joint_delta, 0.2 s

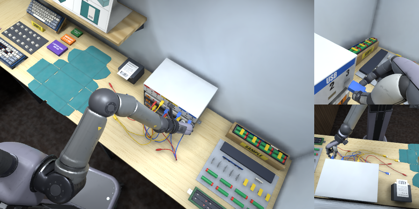R joints 124 3 -36 104 25 19 67, 505 -477 190, 60 -12 -79, -10 -99 7, 5, tips 12 27 105, 13 50 106, 6 38 53, -8 36 47. Torso joints 834. Base. Camera 82 -424 1130, 44 12 -89, 36 -93 5

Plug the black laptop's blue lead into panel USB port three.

R483477491496520499500495t504522491i504478490m500500500r500500500 B500500500
